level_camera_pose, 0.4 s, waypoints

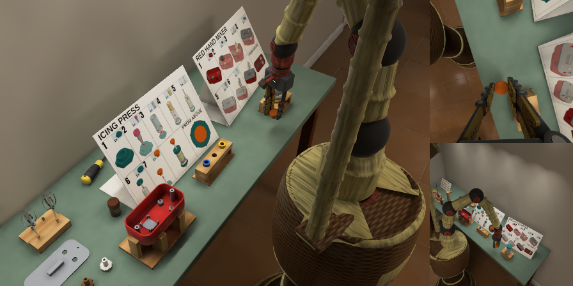R 220 1005 1168, -1 100 1, -70 -1 71, 31. Base. Camera 1960, 0 71 71, 100 -1 0
R555751542499600501430499571031 B500500500

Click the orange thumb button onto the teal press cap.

R556721545500600501503499600018
